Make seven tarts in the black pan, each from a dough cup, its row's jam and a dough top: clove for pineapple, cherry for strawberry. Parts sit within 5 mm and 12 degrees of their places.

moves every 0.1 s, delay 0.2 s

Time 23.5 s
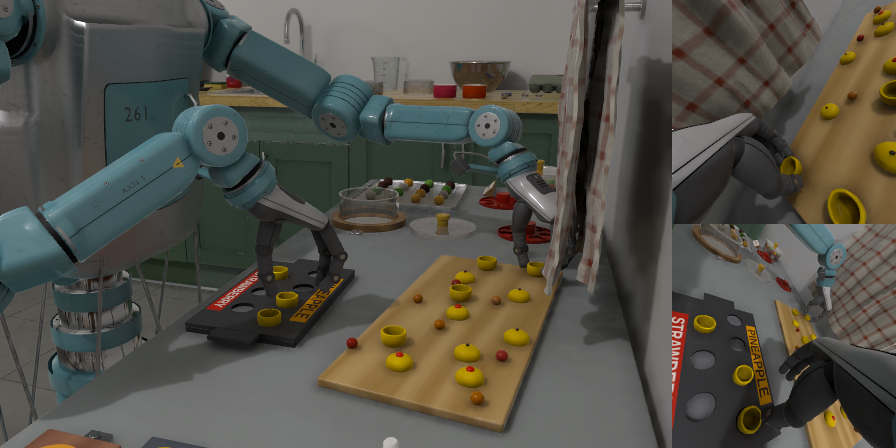C516 R485566434500600500591500541052t515513625i521580625m504580625e409545387 L574573471500600500436500577026t515477624i521436625m504436625e501520531

R531500508500501500500 L471487501500502500500m500503499
R531500508500501500500 L460492502500503500500
R531500509 L451497502500503500500e486521532
R531499509500502499500 L446499501500503501500e485520531
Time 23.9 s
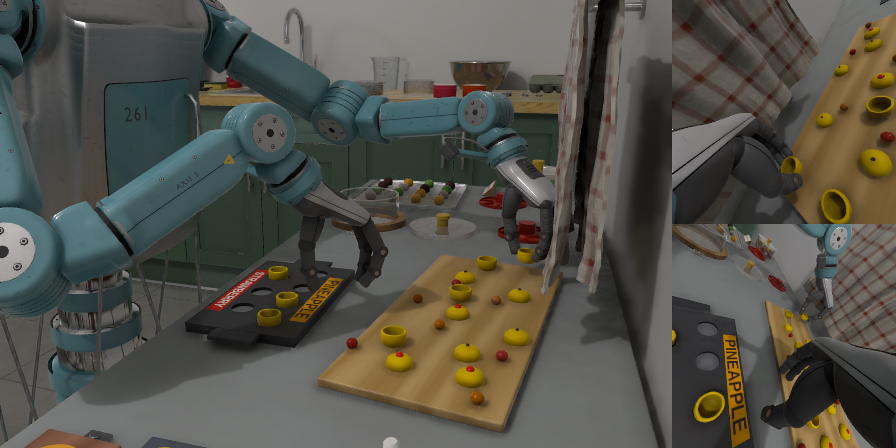C516 R500566438500600500592500539052t515513625i521580625m504580625e421544393 L568567471500600500437500578024t515475624i521435625m504437626e500524537

R531499508 L444500501500503501500e483519527
R531500508 L444501502500503501500
R531500508500501499500e524488511 L444500502500503501500
R531500509500502500500e525483506 L444501502500503501500
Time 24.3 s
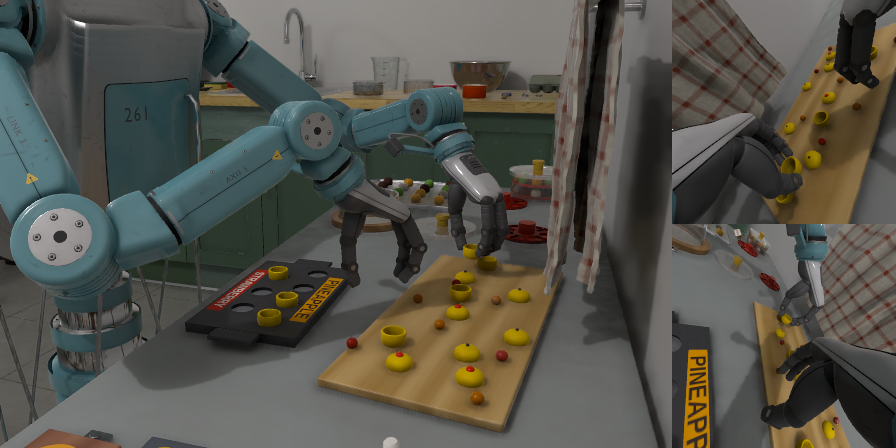C516 R513566442500600500593500537052t515513625i521580625m504580625e432542399 L546566472501600500441500580023t515475624i521435625m504438626e493533550

R531500508e525483507 L444501502500504501500
R531500508500501499500e523485513 L444500501500504501500
R531500509500501499500 L445500501500503501500
R530499508500501499500 L445500501500503501500
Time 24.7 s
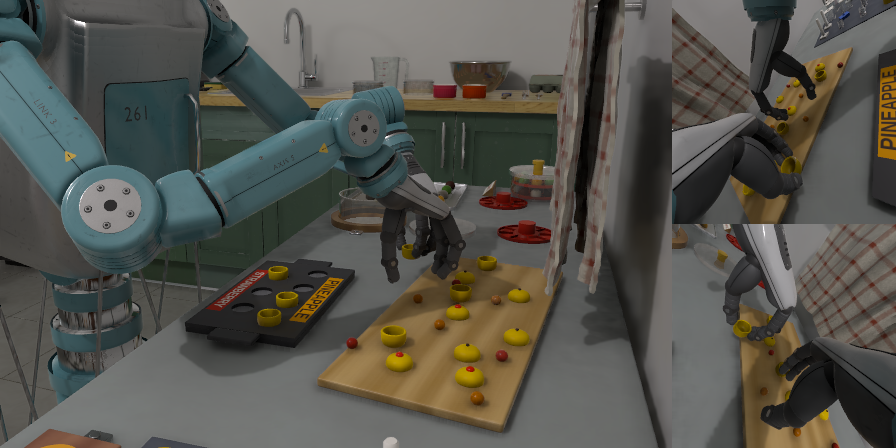C516 R526566445499600500593501536052t515513625i521580625m504580625e442536403 L523566472500600500444500583023t515475624i521435625m504438626e486539558

R524500506 L450503502500503500500
R517500505500501500500 L457506502501503500500
R509500503 L467511501501503501500
L478514500500502501500
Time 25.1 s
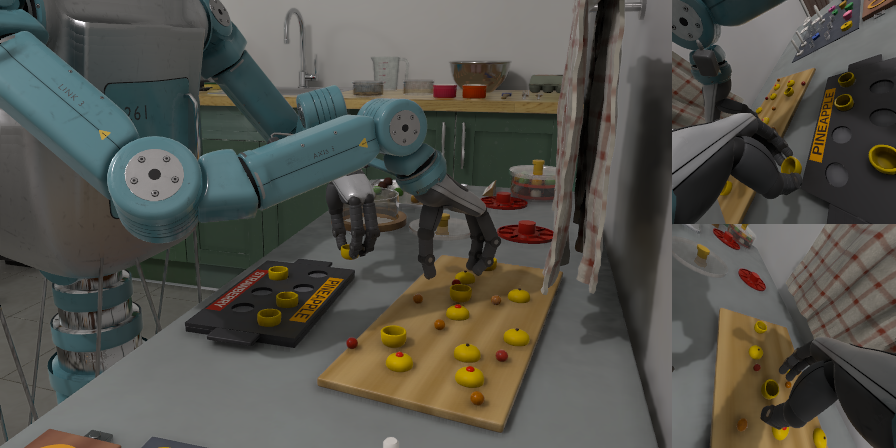C516 R538566448500600500594500535052t515513625i521580625m504580625e451530411 L500567473500600500448501585023t515475624i521435625m504438626e478544561

L489514500
L496512500
R500500500 L500509500
L501505500
